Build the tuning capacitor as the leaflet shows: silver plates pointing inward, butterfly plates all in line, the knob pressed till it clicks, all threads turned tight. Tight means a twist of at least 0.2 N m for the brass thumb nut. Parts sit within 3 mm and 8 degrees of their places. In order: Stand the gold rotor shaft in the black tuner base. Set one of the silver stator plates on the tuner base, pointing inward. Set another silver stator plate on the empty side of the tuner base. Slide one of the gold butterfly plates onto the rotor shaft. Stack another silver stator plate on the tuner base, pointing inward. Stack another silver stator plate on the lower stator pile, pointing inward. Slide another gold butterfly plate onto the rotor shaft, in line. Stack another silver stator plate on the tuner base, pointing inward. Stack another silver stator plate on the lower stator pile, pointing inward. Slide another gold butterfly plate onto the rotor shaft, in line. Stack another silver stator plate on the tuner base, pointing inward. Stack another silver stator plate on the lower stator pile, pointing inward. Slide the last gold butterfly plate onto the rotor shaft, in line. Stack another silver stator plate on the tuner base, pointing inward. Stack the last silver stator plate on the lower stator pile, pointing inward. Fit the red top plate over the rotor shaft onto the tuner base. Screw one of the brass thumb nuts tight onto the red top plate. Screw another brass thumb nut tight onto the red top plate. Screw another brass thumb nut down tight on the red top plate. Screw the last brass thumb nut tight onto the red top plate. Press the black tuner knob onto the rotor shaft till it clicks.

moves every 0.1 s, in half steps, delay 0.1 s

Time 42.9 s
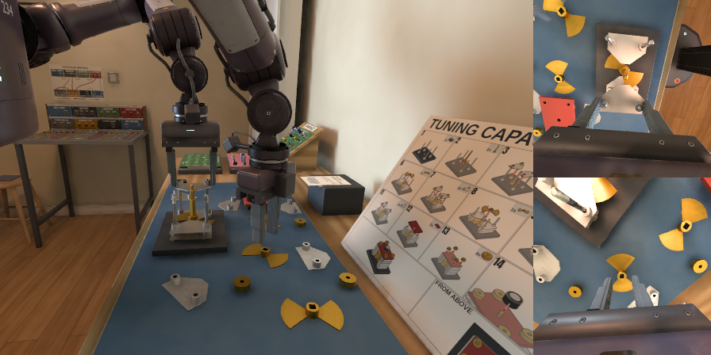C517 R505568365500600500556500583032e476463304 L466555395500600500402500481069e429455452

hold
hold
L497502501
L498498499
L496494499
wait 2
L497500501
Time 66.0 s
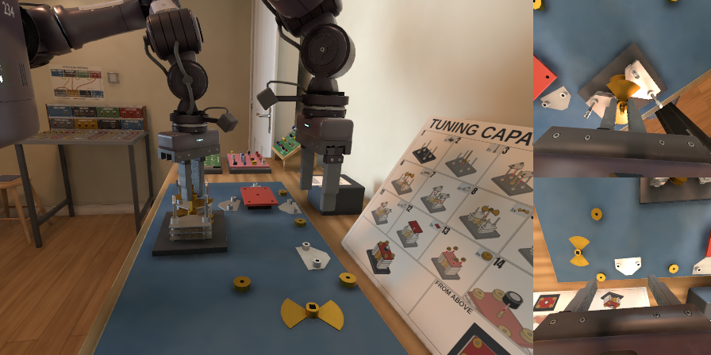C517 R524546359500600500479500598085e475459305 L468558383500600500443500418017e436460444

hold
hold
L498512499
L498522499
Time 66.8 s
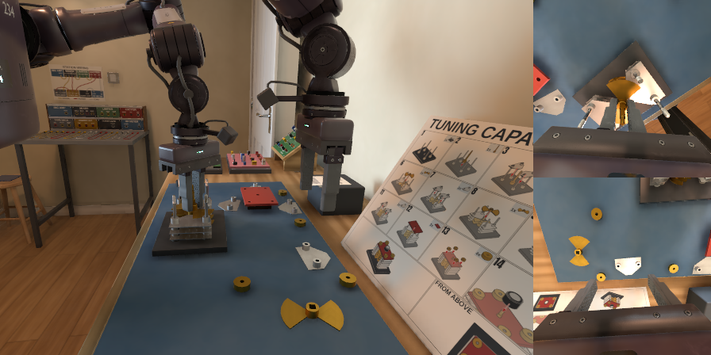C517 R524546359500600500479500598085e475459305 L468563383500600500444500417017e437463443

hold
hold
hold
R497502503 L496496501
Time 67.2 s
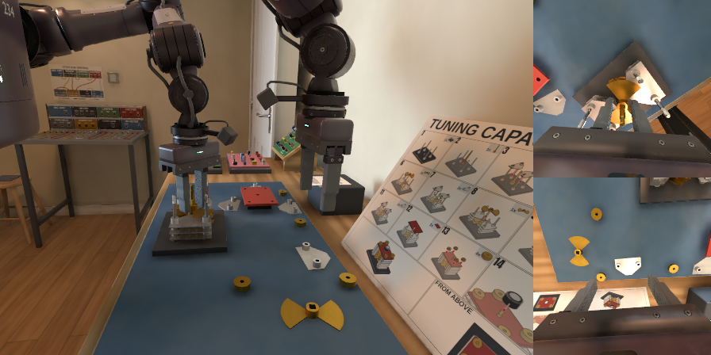C517 R524546359500600500479500598085e475459305 L468563383500600500443500417030e437463443

R501516515 L496482501e497486497
R503538527 L498464499500500500497
R503568522 L497444501
R500588511 L499434504
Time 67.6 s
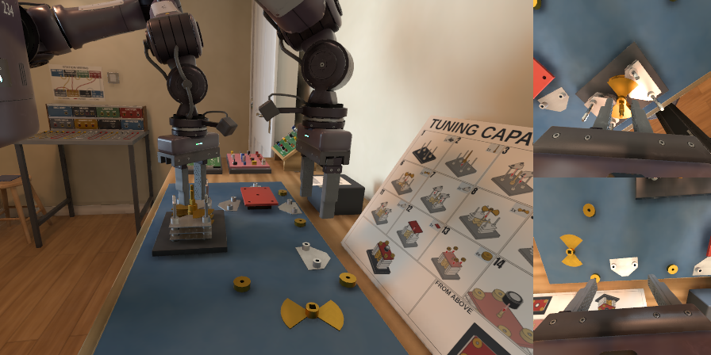C517 R525553363500600500479500598085e476462308 L468558383500600500443500418030e436460443

R499576504 L503450510500504500500
R497550501 L508476520500510500500
R498522499 L519492547500518500500
L533498574500526500500e479490529
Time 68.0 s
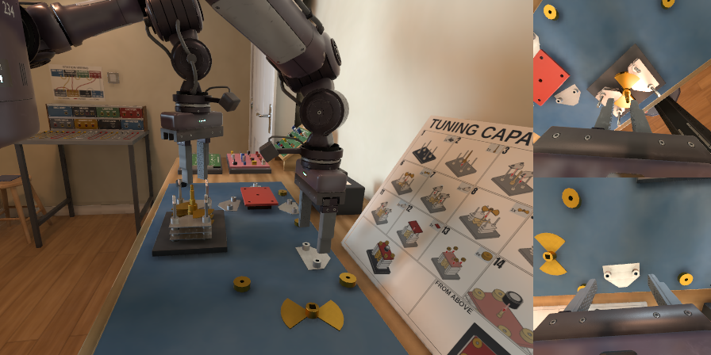C517 R525568364500600500479500598085e478471312 L470549386500600500439500421027e433455446

L541498591500532500500
L545498599500534500500
L546498602501536498500
L545498599501536498500
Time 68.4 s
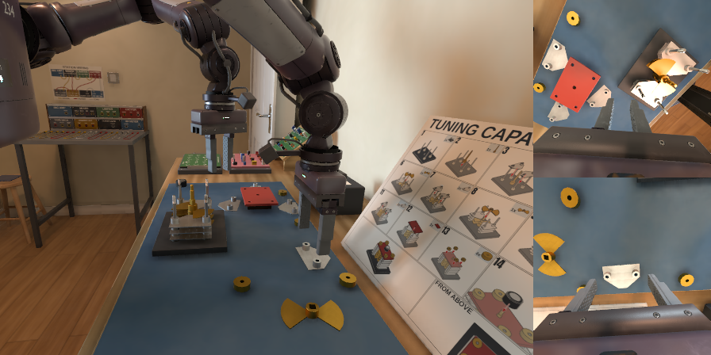C517 R525568364500600500479500598085e478471311 L480549407500600500422500438027e428453453

L545500599500536500500e491494507
L547502600500538500500e499500502
L547516600501538498500e509524505
L544538597503534499500e519548507
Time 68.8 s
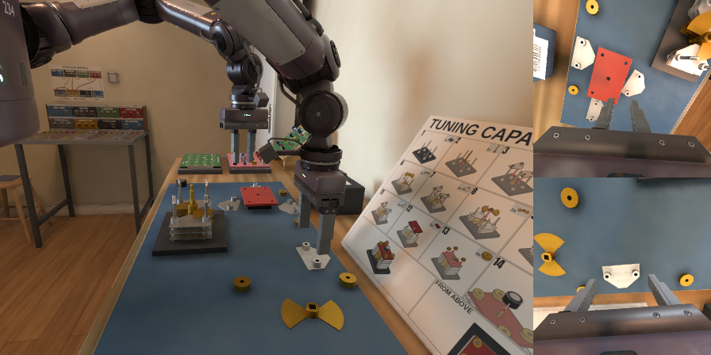C517 R525567364500600500479500598085e478471311 L491549429500600499407500462027e425453456

L536562583503530499500e526562503
L528578563501524498500e527570501
L515566535501514498500e522556497
L504542512500506500500e518536492
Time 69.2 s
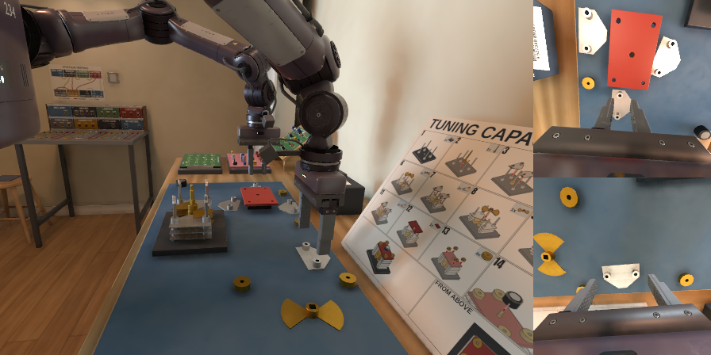C517 R526568364500600500479500598085e478471311 L498564446500600500402500482027e428464458

L498518499
hold
hold
hold
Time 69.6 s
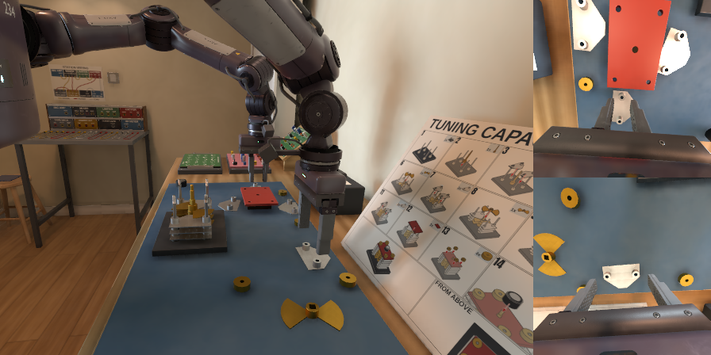C517 R525567364500600500479500598085e478471311 L499568447500600500401500483027e430469458

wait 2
L497498497
hold
L497498497
hold
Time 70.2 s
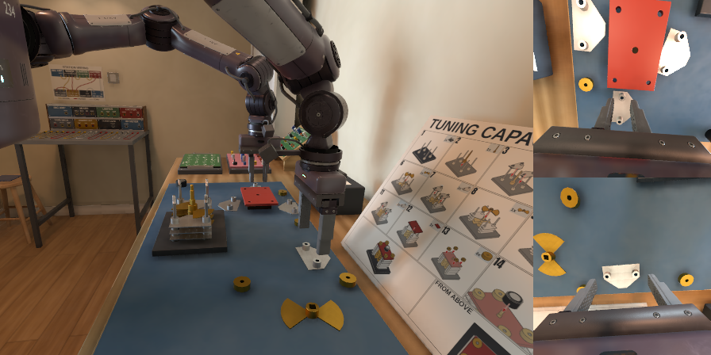C517 R525568364500600500479500598085e478471311 L499568447500600500401500483027e430469458

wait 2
R497516497
R497532497
R499534497
R498526499
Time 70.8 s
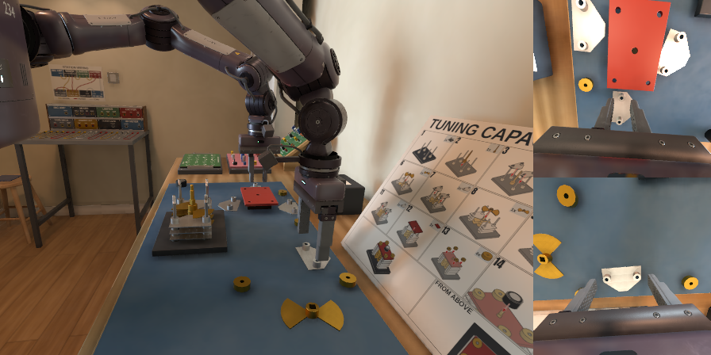C517 R525571364500600500479500598085e478473312 L499568446500600500401500483027e430469458

R496516499
R496508499500500500480
hold
hold
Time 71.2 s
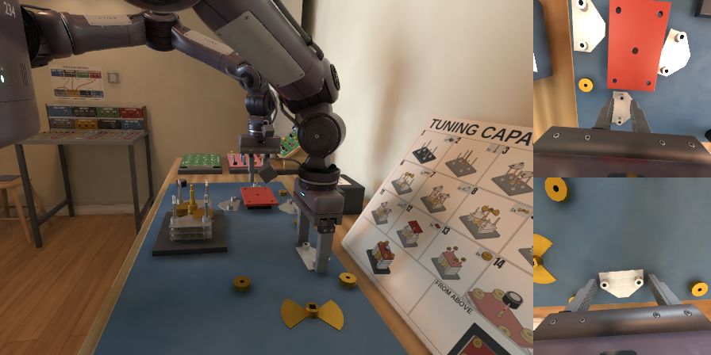C517 R525576364500600500479500598085e479476312 L499568446500600500401500483027e430469458

hold
hold
hold
R496496499
R494480500500504500500
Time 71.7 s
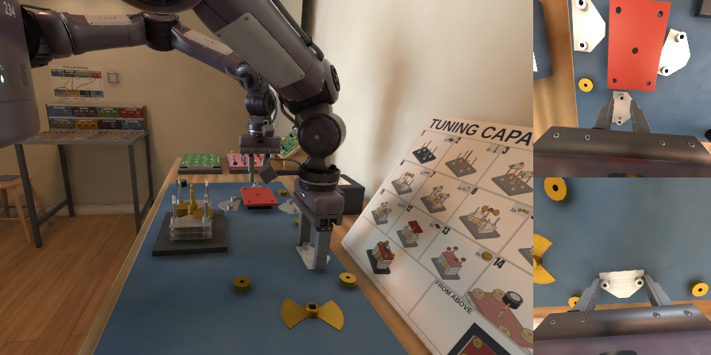C517 R525576364500600500479500598069e479476312 L499568447500600500401500483027e430469458

R486456503500510500500
R467424514500522500500
R447398523500538500500e491450484
R423398536500558500500e487440495 L496496499
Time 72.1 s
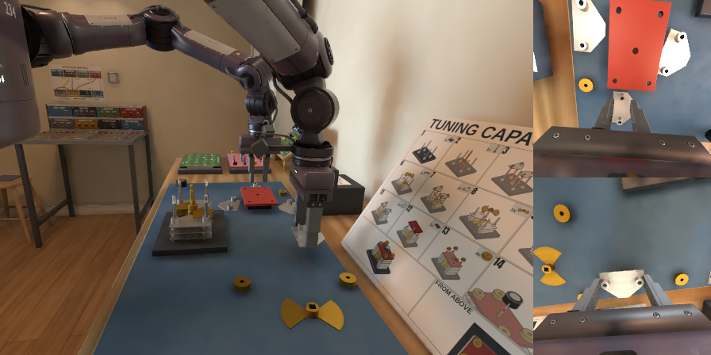C517 R521563366500600500492500600069e478471310 L499568446500600500401500483027e430468458

R403416546499572502500e482440508
R392450552499578502500e484456520
R389478554499582502500e487470529
R392494552500584500500e492484535
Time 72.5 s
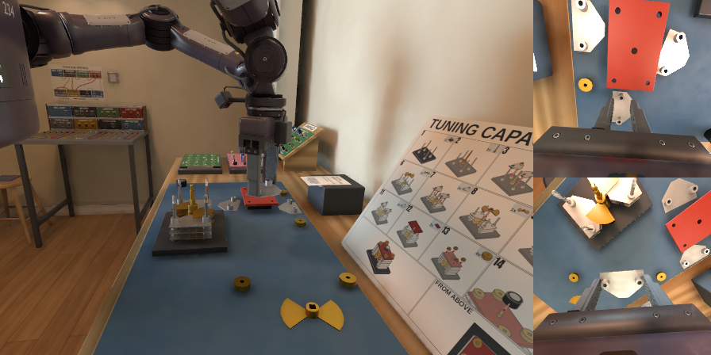C517 R500548377500600500545500589069e475458309 L498567446500600500401500483027e430468458

R391500554500584500500e491490542
R394500551502582501500e492498546
R400498547502576501500e489494547
R419500537501562503500e489496543
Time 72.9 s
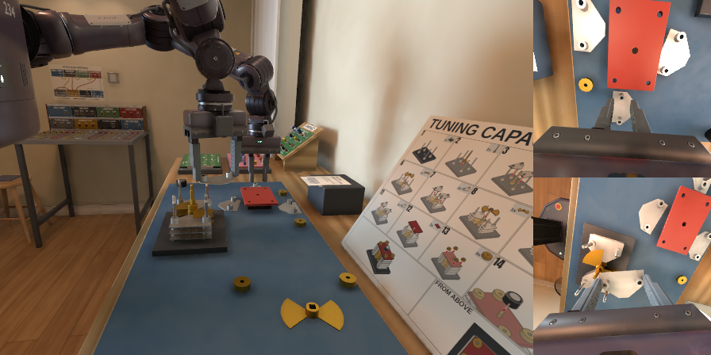C517 R474548390501600500592499540069e472454320 L499568447500600499401500483027e430468458

R441500528499546502500
R467500514500526500500
R488498504502512501500
R496498499
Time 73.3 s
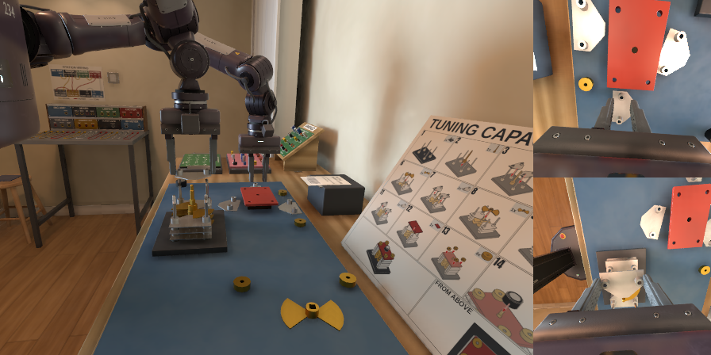C517 R466548395500600500598500519069e471455324 L499568447500600499401500483027e430469458

hold
hold
hold
hold
R499504497
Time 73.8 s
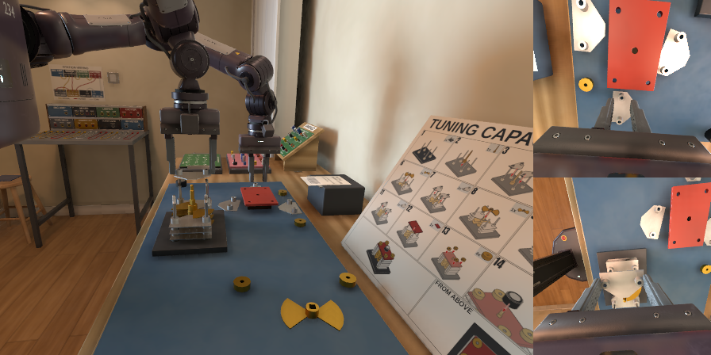C517 R466548395500600500598500518069e471455324 L499568447500600499401500483027e430469458

R499506497
R499508497
R499510497
R499510497
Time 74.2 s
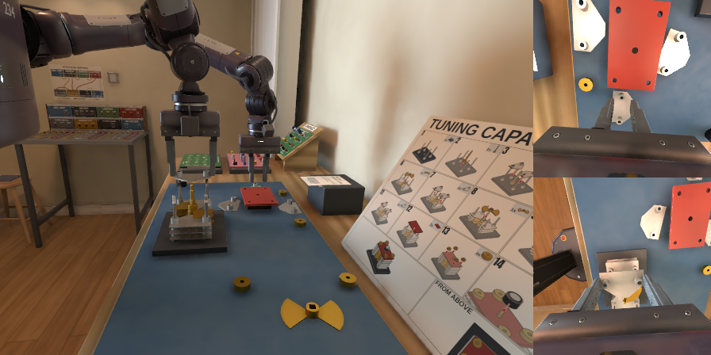C517 R466549395500600500598500518069e471456324 L499568447500600499401500483027e430469458

R499510497
R498510499
R498510499
R498510499
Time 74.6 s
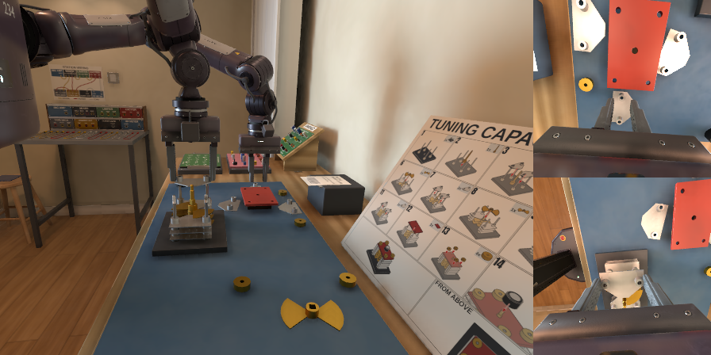C517 R466552395500600500598500518069e472457325 L499568447500600500401500483027e430469458

R498510499
R498510499
R499508497
hold
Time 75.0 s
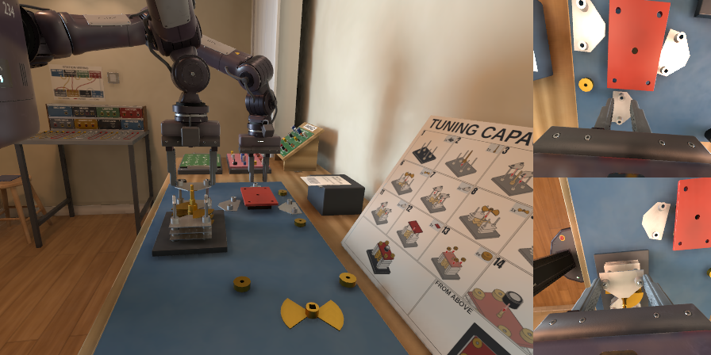C517 R466554395500600500598500518069e472459325 L499567446500600500401500483027e430468458

R499498497
hold
hold
hold
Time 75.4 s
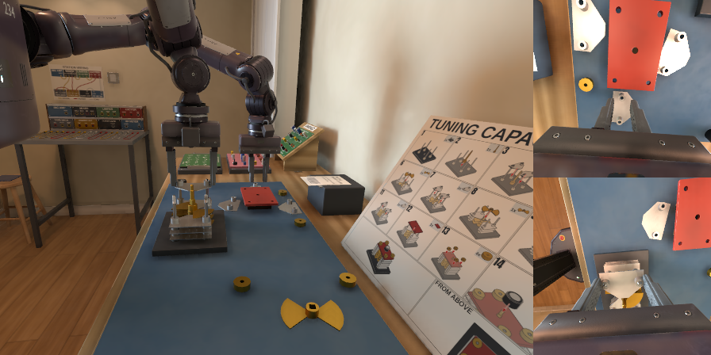C517 R466554395500600500598500518069e472459325 L499568447500600499401500483027e430469458

hold
hold
hold
R497496497
hold
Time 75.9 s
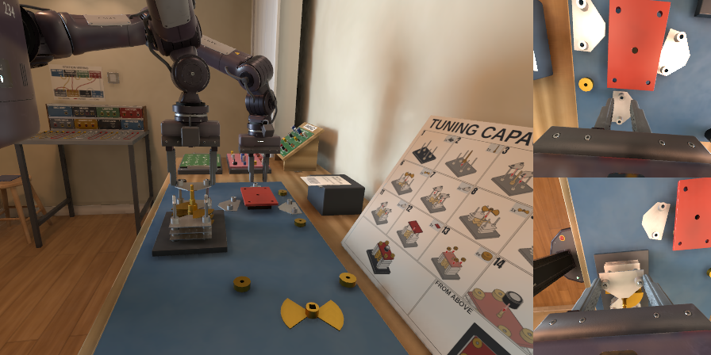C517 R466554395500600500598500518069e472459325 L499568447500600499401500483027e430468458

hold
R499500497
R499502497
R499504497
R499506497
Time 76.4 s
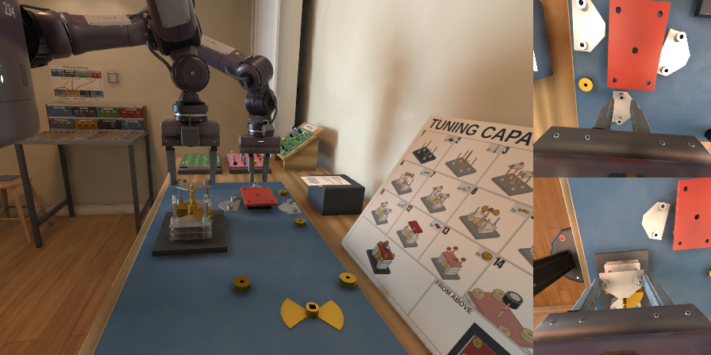C517 R466554395500600500598500518069e472459325 L499568447500600499401500483027e430468458

hold
R499502497
hold
hold
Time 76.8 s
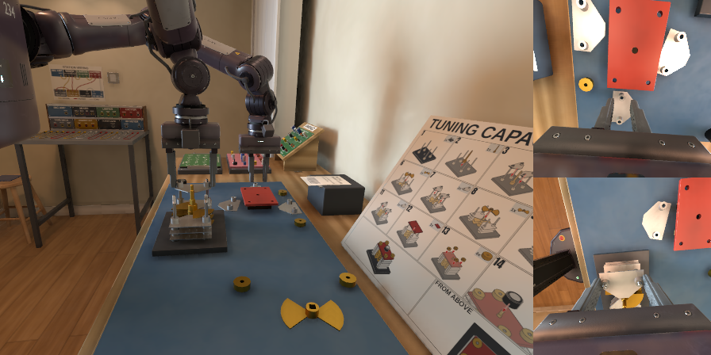C517 R466555395500600500598500518069e472459325 L499568447500600499401500483027e430469458

hold
hold
R497498497
hold
R499498496
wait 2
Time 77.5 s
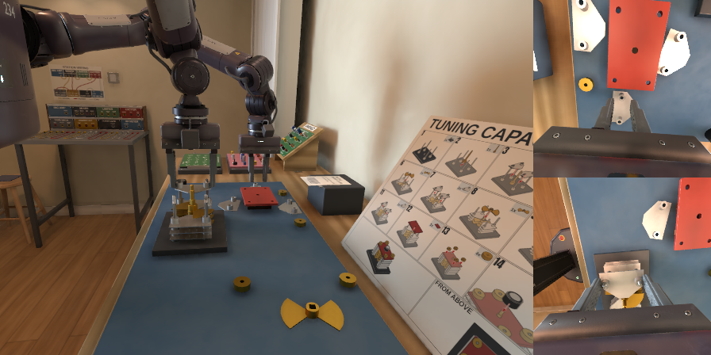C517 R466555394500600500598500518069e472459325 L499568447500600499401500483027e430469458

R499508497 L499516497
R499518497 L499532497e509536499
R499524497 L497534497
R497524497 L498526499
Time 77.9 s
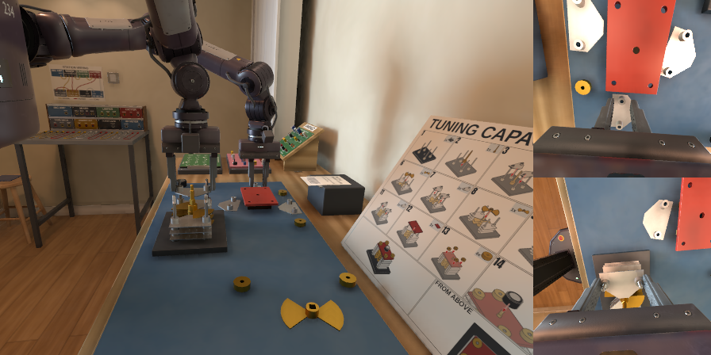C517 R466558394500600500598500518069e473460325 L499572447500600499401500483027e430472458

R497518497 L499516497
R499508497500500500513 L497508497500500500483
R499502497
hold
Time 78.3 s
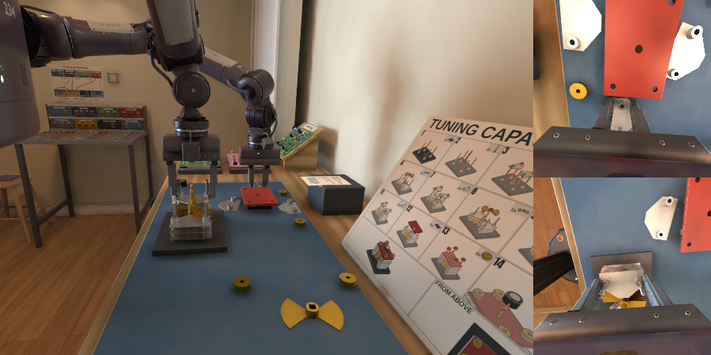C517 R466561394500600500598500518069e473463326 L499576447499600499401499483027e431475458

hold
hold
hold
R497496497 L499496497
R497480497 L499480497
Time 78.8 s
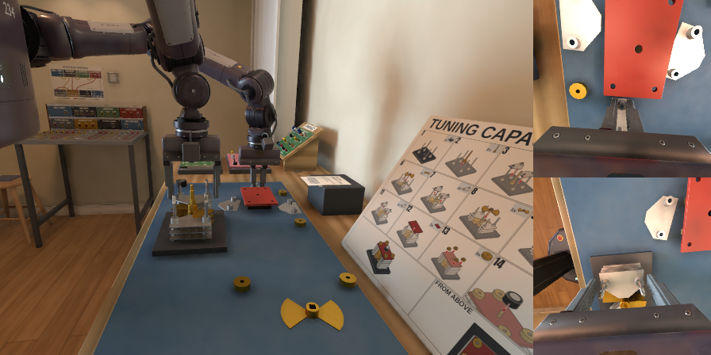C517 R466562394500600500598500518082e473463326 L499576447499600499401499483013e431475458

R499460497501500498460 L496458494
R499444496501498498460 L489426483501508498500
R504440489500496500460 L482400468500518500500
R521460471500484500500e496472471 L474396444500532500500
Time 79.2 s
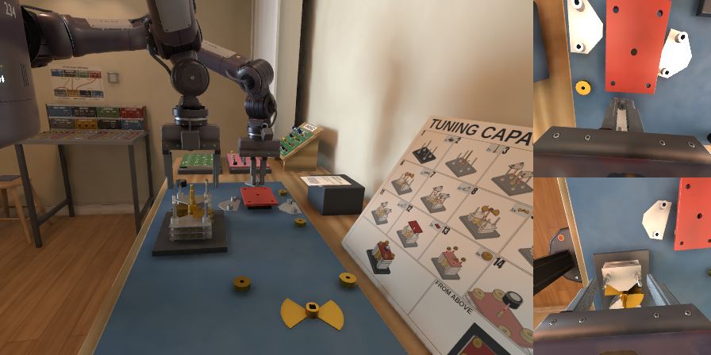C517 R466554394500600500598500518082e472459324 L498567445500600499401500486013e429470460

R539484450500470500500e501478456 L463414421502544501500
R558496427500458500464e503482437 L456446403501554503500
R572500411500450500500 L453476396499560502500
R576500406500444500500 L449492392500562500500
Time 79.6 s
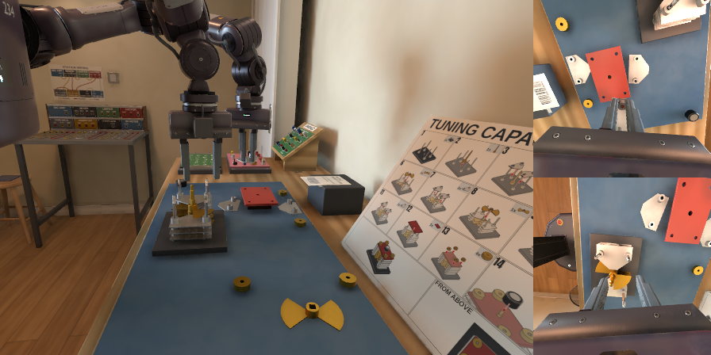C517 R474549384500600500592500539042e472453314 L491549430500600500402500518013e425458459

R576498406500444500500 L449496392500562500500e513480469
R574498406500444500500 L448498392500562500500
R574498408500442500500 L448500392500560500500
R576498408498442499500 L449498392499560502500
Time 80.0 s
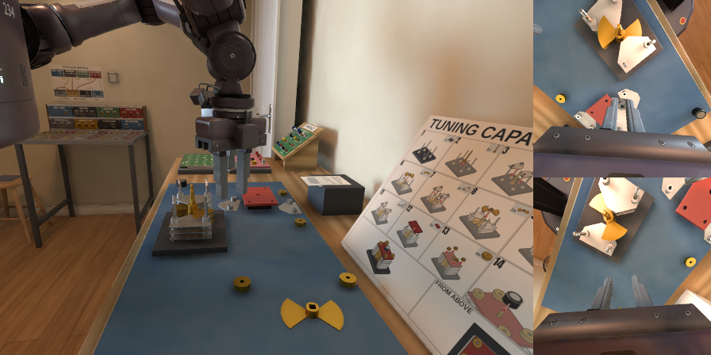C517 R491549364500600501568500573032e471451296 L480548406500600500421500561013e427454453

R577502409499444497500e495512454 L451498395499562502500
R577514409501444498500e504530455 L451500400498560499500
R573530409500444500500e509542463 L453500407498554499500
R564558423498450499500e515556476 L463498427500542500500
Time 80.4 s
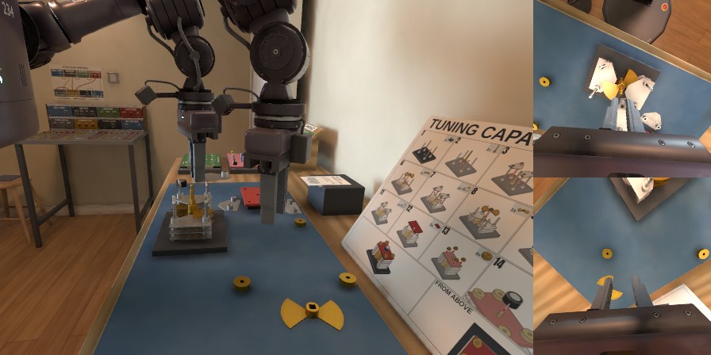C517 R511551340500600501526499597032e470456282 L468548380500600500462500593013e434450438

R550580439499460497500e519566488 L474498448499530502500
R529570466499476497500e515554495 L484500473497518501500
R510544489501490498500e511542500 L493500491498508499500
R500520500500496500500e508526503
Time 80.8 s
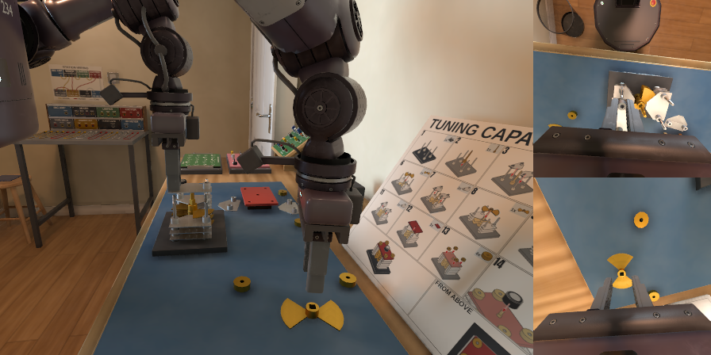C517 R520565329500600500502500600032e472465280 L463548370499600500481500598013e435450433

L496498501
hold
hold
hold
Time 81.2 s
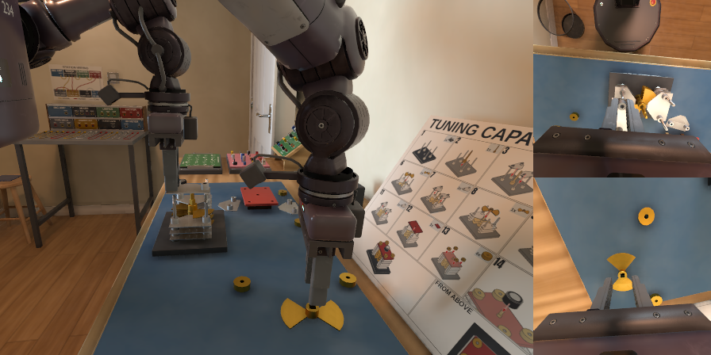C517 R521568328499600500501500600032e473468279 L463548369499600500482500598013e436450433

hold
R496498505 L498500506
R495496507
L496498505
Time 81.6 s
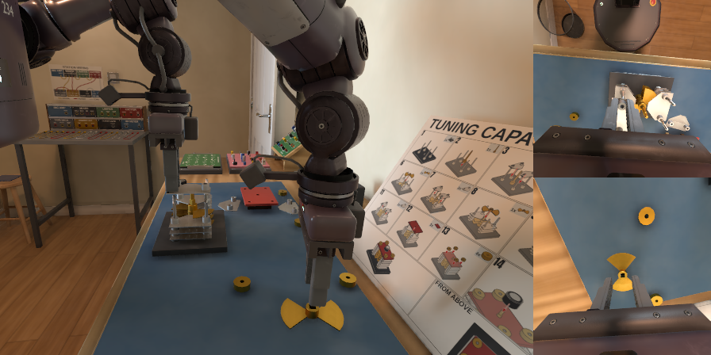C517 R521568329500600500501500600032e473468280 L463548370499600500482500598013e436450433

L497498503
hold
hold
L497500501
L497504501500498500500
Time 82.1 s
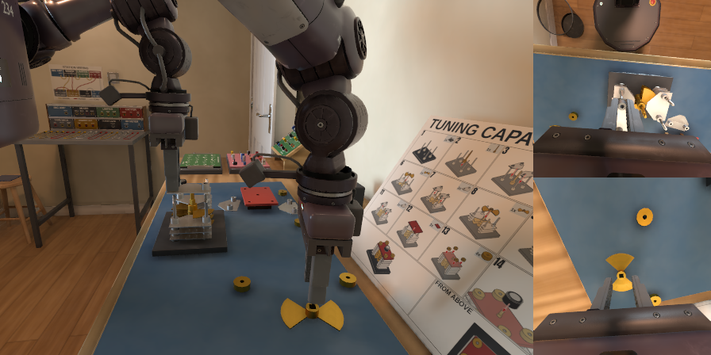C517 R521568329500600500501500600032e473468280 L463548370499600500482500598013e435450433

L497506501
L497508501500498500500
L497510501
L497510501
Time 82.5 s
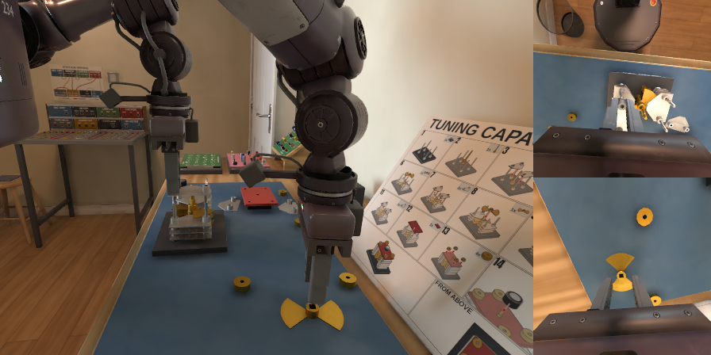C517 R521568329500600500501500600032e473468280 L463550370499600500481500598013e436451433

L496510501
L497510501
L497510501
L497510501
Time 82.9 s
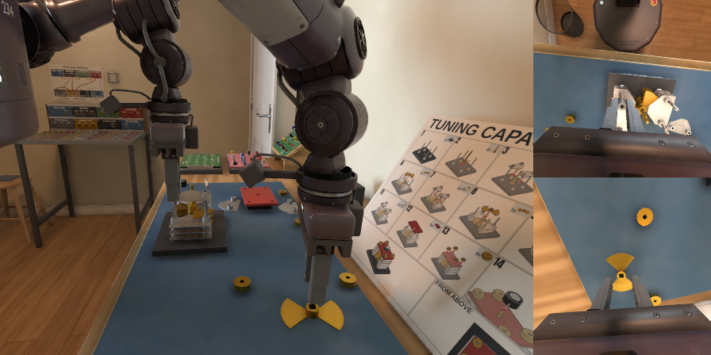C517 R521568329500600500501500600032e473468280 L463552370499600500481500598013e437452433

L497510501
L497510501
L497508501
L497498501
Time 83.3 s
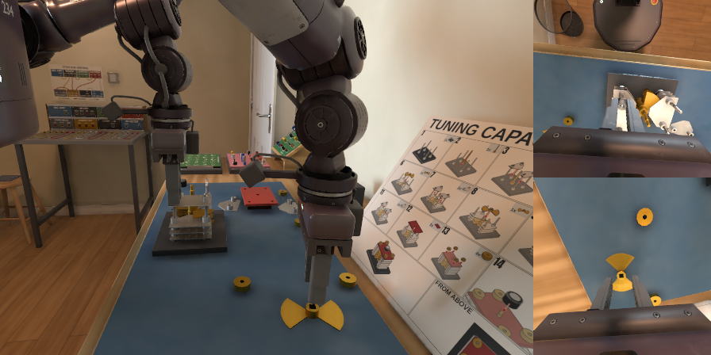C517 R521567329500600500501500600032e473468280 L463554370499600500481500598013e437453432

hold
hold
hold
hold
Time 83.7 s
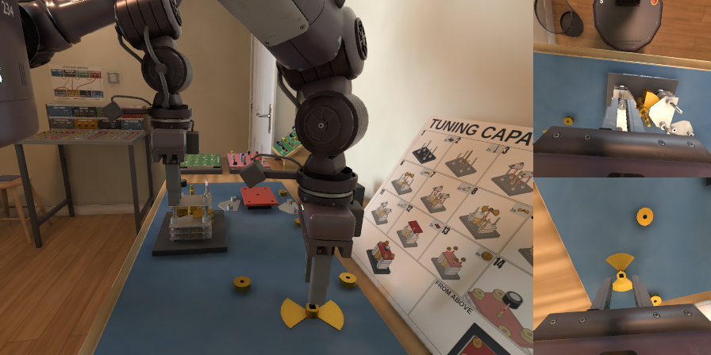C517 R521568329499600500501500600032e473468280 L463554370499600500481500598013e437453432

hold
L496498501
L496496501
hold
hold
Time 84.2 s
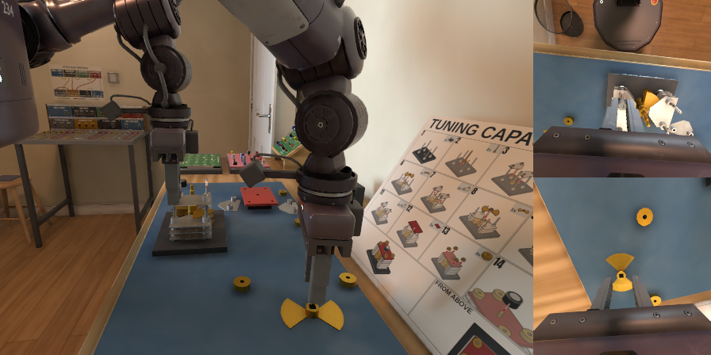C517 R521568329500600500501500600032e473468280 L463554370499600500481500598013e437453433

L497500501
L497502501
L497504501
L497506501
L497504501
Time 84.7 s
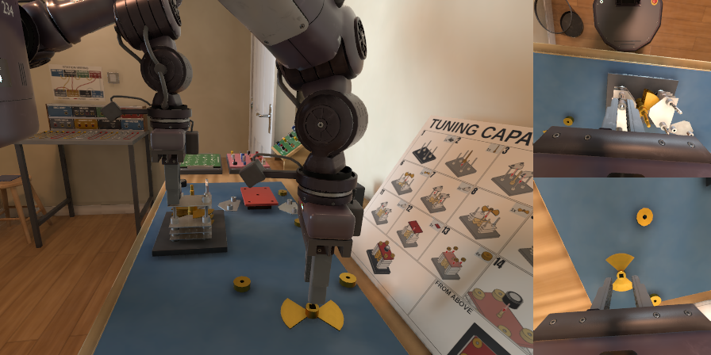C517 R521568329500600500501500600032e473468280 L463554370499600500481500598013e438454432

L497502501
hold
hold
hold
